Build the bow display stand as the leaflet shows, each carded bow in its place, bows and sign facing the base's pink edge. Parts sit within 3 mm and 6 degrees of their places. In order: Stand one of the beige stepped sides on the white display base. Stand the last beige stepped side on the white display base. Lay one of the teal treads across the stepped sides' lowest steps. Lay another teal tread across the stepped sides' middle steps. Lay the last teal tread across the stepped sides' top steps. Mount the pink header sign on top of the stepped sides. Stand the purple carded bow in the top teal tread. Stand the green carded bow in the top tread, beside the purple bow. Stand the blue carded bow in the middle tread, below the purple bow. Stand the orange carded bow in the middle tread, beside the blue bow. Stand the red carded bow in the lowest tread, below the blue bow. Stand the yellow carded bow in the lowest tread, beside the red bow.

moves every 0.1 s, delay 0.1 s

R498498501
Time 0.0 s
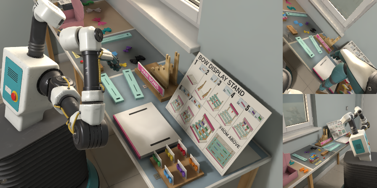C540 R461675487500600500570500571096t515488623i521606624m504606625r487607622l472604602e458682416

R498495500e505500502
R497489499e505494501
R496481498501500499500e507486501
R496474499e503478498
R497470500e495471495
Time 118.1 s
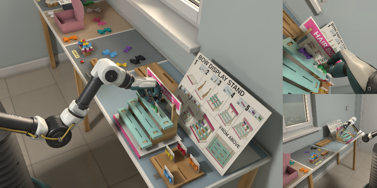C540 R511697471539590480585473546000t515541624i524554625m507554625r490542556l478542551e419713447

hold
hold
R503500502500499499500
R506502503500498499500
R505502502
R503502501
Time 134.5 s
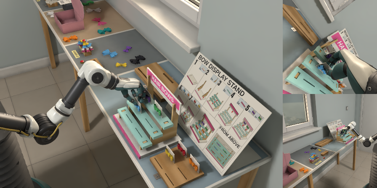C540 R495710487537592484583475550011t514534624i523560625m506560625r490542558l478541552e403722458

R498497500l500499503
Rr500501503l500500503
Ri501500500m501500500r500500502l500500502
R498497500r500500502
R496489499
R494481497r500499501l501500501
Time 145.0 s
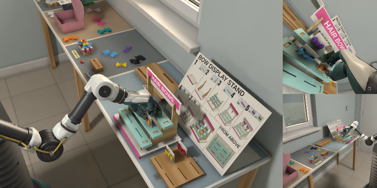C540 R505711467538591483586471542013t514533624i524560625m506561625r490541561l478540555e412724439

Rl500500502
R499496500r500500502l500500502
R497489499r500500502
R494481497r500500502
R492476494
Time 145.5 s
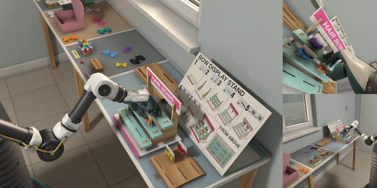C540 R505708466538591483586471542013t514533624i524561625m506561625r490541564l478539559e412724439

R493474489r500499501
R500481480499500501500r500499501
R509491472499500502500
R520500466499499503500r500500501
R528505465
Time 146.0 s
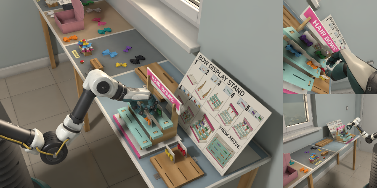C540 R506700456537591482586473543013t514533624i524561625m506561625r490540565l478539559e418720433

R535512473500499502500
R540518482499499502500
R543520488499499502500
R542521491499499502500
R537523493499499501500
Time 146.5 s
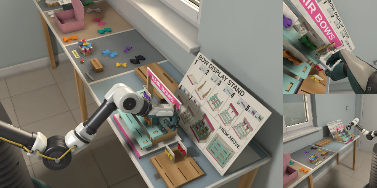C540 R527709445532593482587478545013t514533624i524561625m506561625r490540566l478539559e426712421

R529524495499499501500
R517521498
R507516501
R501509502
hold
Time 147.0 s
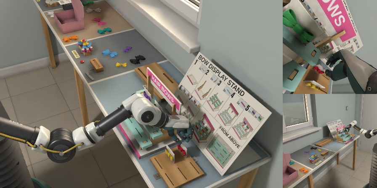C540 R538721443531593481587481546013t514533624i524561625m506561625r490540566l478539559e430707425

hold
hold
hold
R499504501
R500511501
R500513501500499500500
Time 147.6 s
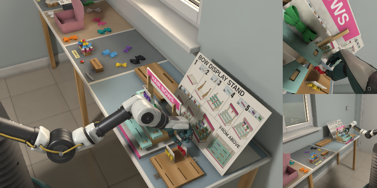C540 R538723443531593481587480546013t514533624i524561625m506561625r490540566l478539559e429707425

R499509500t501504500i500496500m500495500
R499506500
R499503500t500504500i500495500m500495500
Rt500504500i500495500m500495500
Rt500504500i500495500m500495500
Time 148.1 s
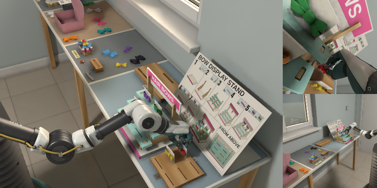C540 R539728443531593481586480546004t515537624i524556625m506555625r490540566l478539559e428709425

Rt500504500i500495500m500496500
Rt500501500i499499500m500499499
Rt501505498i499498499m500497498r500500499l501500499
Rt501510496i498496498m499495497r500500497l501500497
Rt501511496i499495498m499494497
Ri499495498m499493497r500500497
